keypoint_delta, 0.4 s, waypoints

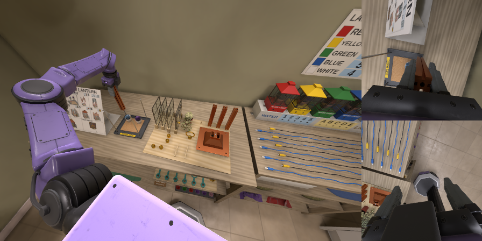R 612 293 81, 0 100 0, 32 0 -95, 94. L -411 457 610, -26 96 5, 19 0 98, 28. Base. Head 26 50. Camera 694, 0 77 64, 100 0 0

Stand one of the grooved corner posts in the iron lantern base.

R501500500 L501569499494500474505501528 B500500500
